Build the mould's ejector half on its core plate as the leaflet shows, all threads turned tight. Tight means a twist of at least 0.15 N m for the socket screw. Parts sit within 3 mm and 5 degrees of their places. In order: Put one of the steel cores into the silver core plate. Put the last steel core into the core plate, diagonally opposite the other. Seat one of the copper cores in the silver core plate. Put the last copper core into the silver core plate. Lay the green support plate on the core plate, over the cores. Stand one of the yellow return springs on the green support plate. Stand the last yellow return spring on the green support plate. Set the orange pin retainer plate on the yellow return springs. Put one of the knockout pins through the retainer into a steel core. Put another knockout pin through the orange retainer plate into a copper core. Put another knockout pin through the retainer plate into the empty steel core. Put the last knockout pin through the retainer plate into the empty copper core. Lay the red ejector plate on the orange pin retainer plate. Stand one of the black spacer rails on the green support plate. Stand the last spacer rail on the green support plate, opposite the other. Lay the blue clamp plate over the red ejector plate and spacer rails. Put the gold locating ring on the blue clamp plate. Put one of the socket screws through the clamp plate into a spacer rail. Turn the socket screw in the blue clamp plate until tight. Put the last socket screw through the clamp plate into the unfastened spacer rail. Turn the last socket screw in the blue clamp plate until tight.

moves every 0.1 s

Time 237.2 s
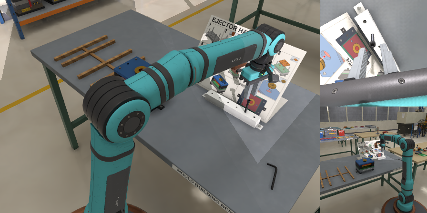C543 R584669442500600500414499450026

hold
hold
hold
hold
R500504500
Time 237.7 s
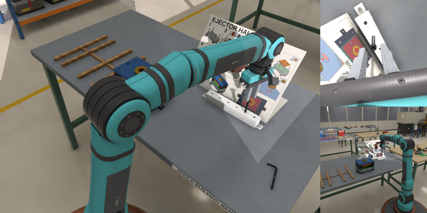C543 R584670442500600500414500449026

R500509500
R499513500
R499512500
R499508499
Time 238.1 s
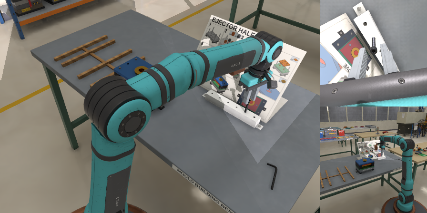C543 R584675442500600500414500449026

hold
hold
hold
hold
R499498499500500500474
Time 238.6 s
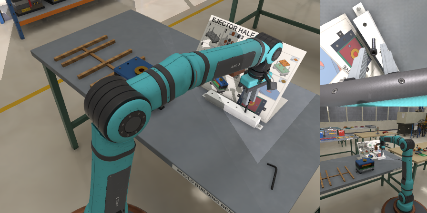C543 R584675442500600500414500449026

hold
hold
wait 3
R500493500
R500482500
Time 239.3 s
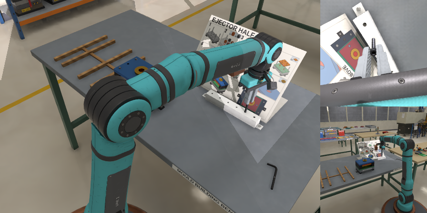C543 R584675442500600500414500449012

R499470500
R499461499
R490459503500498500500
R476462509500496500500
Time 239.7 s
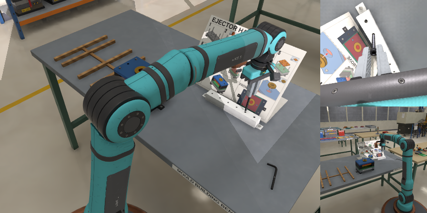C543 R583664442500600500414500449012

R459467515500494500500
R447473520500492500500
R440478523501491500500
R437482525501491500500
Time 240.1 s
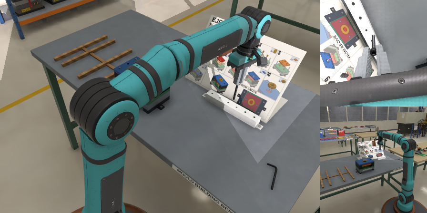C543 R569655448500600499419500442012

R436482525501491500500
R436483525500491501500
R436482524500491501500
R436483525500491501500
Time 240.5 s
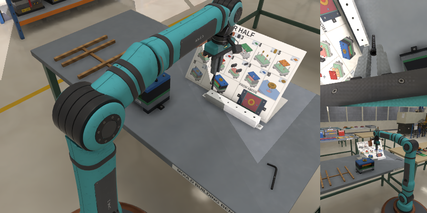C543 R548650457500600500425500434012

R436482524500491501500
R436482525500491501500
R437483525500491501500
R436483525501491501500
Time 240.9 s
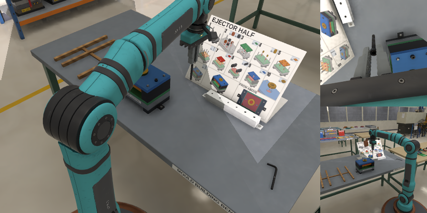C543 R527644465500600499432500426012

R436482524501491500500
R436482524501490500500
R436482524500491500500
R436482525500491501500
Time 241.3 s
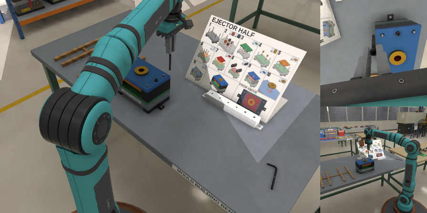C543 R506639473501600500441500420012

R436482525500491501500
R436482525500491501500
R436484525500490501500
R436485525501491501500
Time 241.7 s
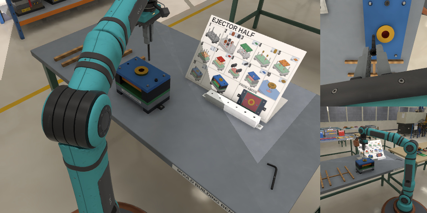C543 R486633482501600499449500414012

R441497523501491501500
R448514520501493501500
R462528514500494501500
R477533508
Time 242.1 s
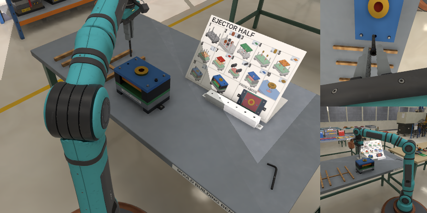C543 R468636489500600500457500410012

R490527503
R497516500
hold
hold
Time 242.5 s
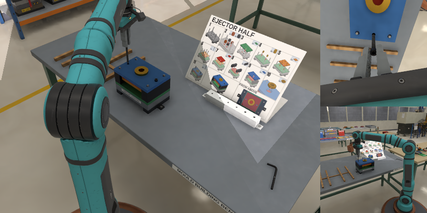C543 R466643490500600500459499409012

hold
hold
R499499499500500499500
R499500499499500498500
R499506499
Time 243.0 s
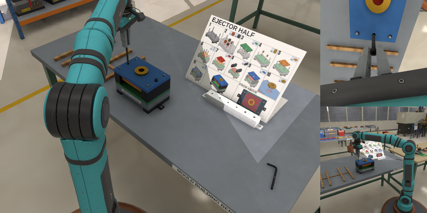C543 R466643490500600499459500409012

R500513498
R500522498
R500528498
R500533498
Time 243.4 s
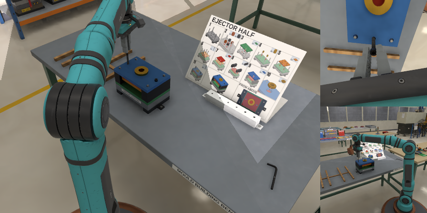C543 R466651490501600499459499409012

R500535499
R500534499
R499530498
R499519498
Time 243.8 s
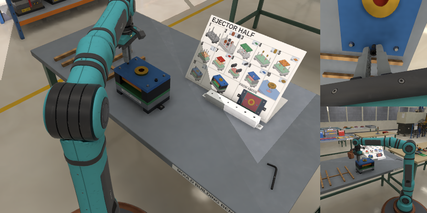C543 R466662490501600498459499409012

R499509498
hold
hold
hold
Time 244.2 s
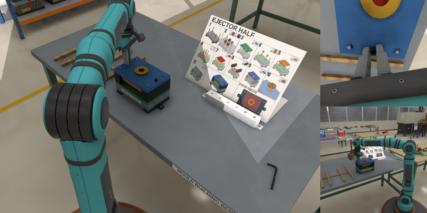C543 R466664490501600499459499409012

R500499499500523500500
R500499499501546500500
R500499499501564500500
R499499499501570500500
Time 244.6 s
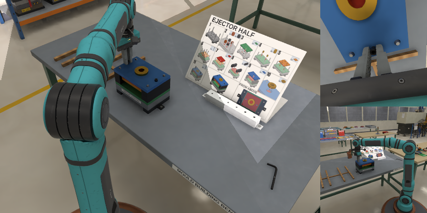C543 R466664490500600498421499439012

R499499499500572500500
R499499499500573500500
R499499499500573500500
R499499499500573500500
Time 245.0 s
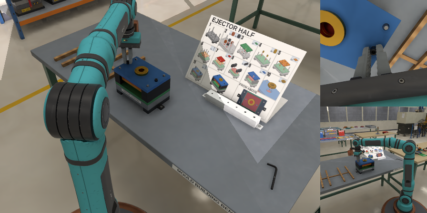C543 R466664490499600499401499517012

R499499499500573500500
R499499499500573500500
R498499499500573500500
R498499499500573500500
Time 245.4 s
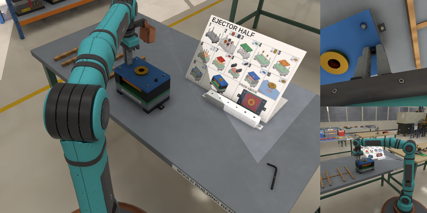C543 R466664490498600499438499578012

R498499499500572500500
R498499500500572500500
R498499500500573500500
R498499500500573500500
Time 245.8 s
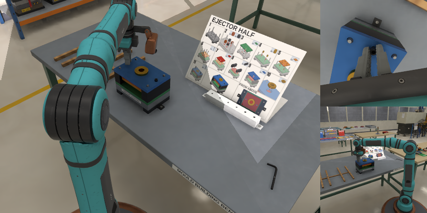C543 R466664490499600501525500597012

R498499500500573500500
R499499500500573501500
R499499501501573501500
R499499501501569501500
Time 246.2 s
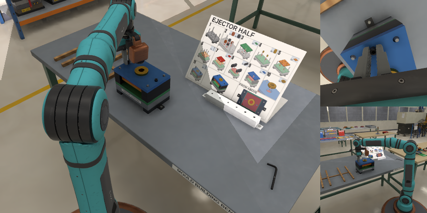C543 R466664490500600501588499547012

R499499501501550500500
hold
hold
hold
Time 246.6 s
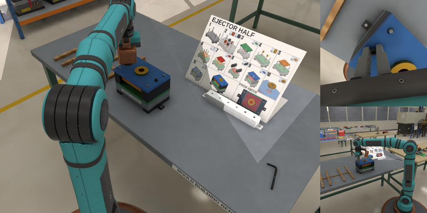C543 R466664490501600501599499515012

hold
hold
R499499501501478501510
R499499501501455501509
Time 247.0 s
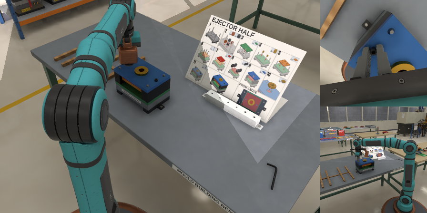C543 R466664490500600501597500525022

R499499501501437500500
R499498499500430500500
R499497497500427500500
R499498498500426500500
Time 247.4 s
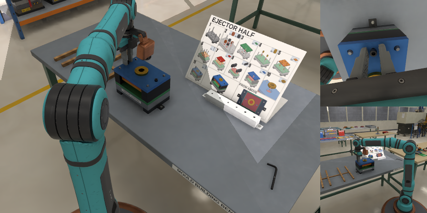C543 R465664490499600500551500586021

R500498498501426500500
R500498498501427500500
R500498498501427500500
R499498498500427500500
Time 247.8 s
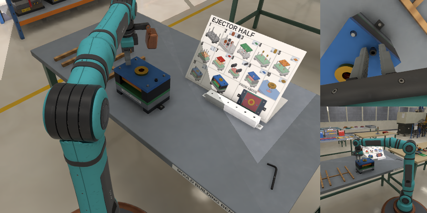C543 R466664490499600500470500596021

R499499499500426499500
R499499499501426499500
R500499498501426500500
R500498498500427500500
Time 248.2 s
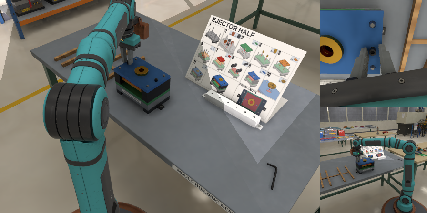C543 R465664490500600499409500542021

R500498498500427500500
R500498499500426500500
R500499498500426501500
R500499498500426501500
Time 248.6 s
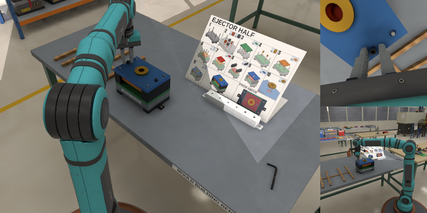C543 R465664490500600499404500470021

R500499499500427501500
R500498499501427500500
R500498499501427500500
R500498499500426500500
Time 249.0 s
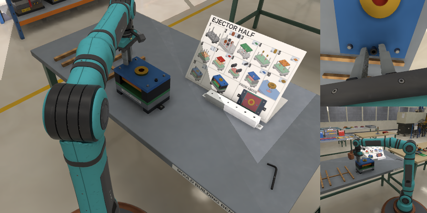C543 R466664490501600500467500406021

R500498499500426500500
R500499499500426500500
R499499499500427500500
R499498498499427500500
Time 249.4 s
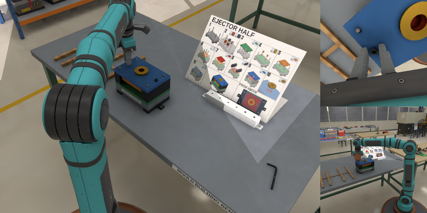C543 R466664490500600500548500412021

R499498499499426500500
R500498499499429500500
R500499499500447500500
R500499499500470500500
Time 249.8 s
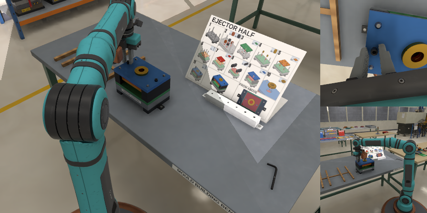C543 R466664490500600500594500466021

hold
hold
hold
hold
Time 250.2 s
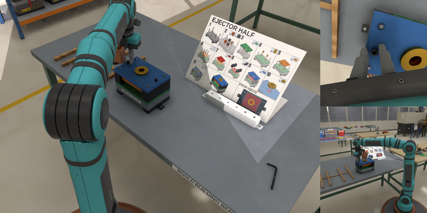C543 R466664490500600500596500472021

R500498498500523500479
R500498498500546500500
R500499498500565500500
R499499499500572500500
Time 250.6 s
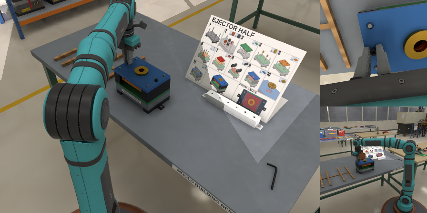C543 R466664490500600500578500437012

R499499499500573500500
R499499499501574500500
R499499499501574500500
R499499499501574500500
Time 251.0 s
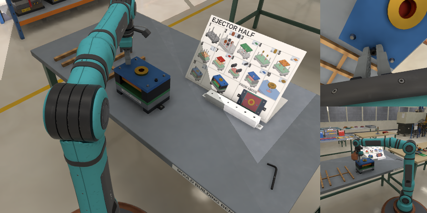C543 R466664490500600499496499400012

R499499499501574500500
R499499499501573500500
R499499499501573500500
R499499499501574500500
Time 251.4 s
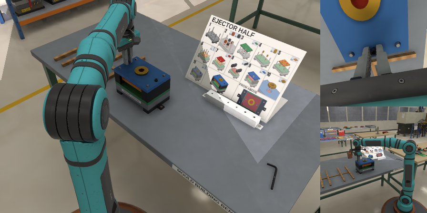C543 R466664490500600499423499436012

R499499499501574500500
R499499499501574500500
R499499499501574499500
R499499499500574499500
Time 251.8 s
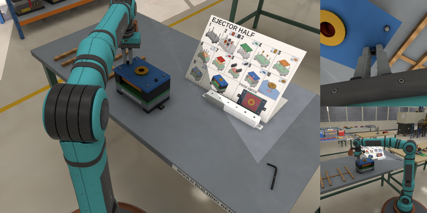C543 R466664490500600500400500504012

R499499499500574499500
R499499499500573500500
R499499499500573500500
R499499499500573499500
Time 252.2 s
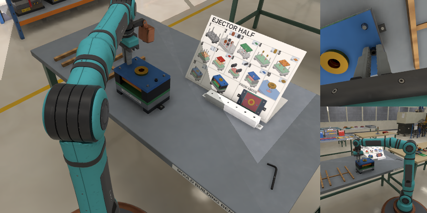C543 R466664490499600500444500583012

R500499499500574499500
R500499499500574500500
R499499499500574500500
R499499499500574500500
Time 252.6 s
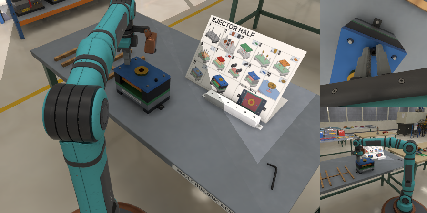C543 R466664490500600500524500597012

R499499499500573500500
R499499499500573500500
R499499499500573500500
R499499499500570500500
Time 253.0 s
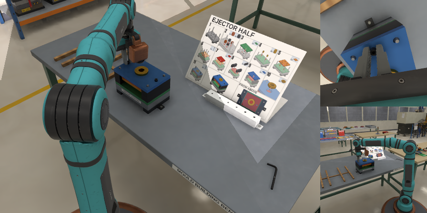C543 R466664490500600500588500548012

R499499499500551500500
hold
hold
R499499498500503501500
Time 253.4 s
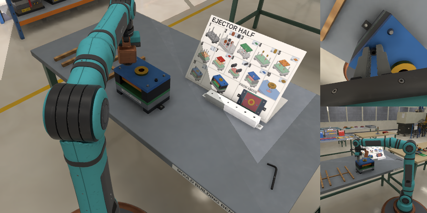C543 R466664490501600500599499515012

hold
hold
hold
R499499498500476500510
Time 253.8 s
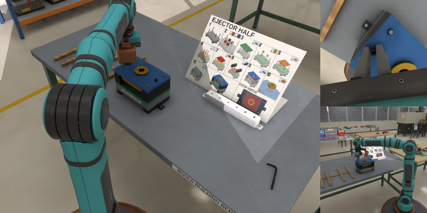C543 R466664490500600500599500515014

R499499498500453500509
R499498498500434500500
R500498499500428500500
R500498499500427500500
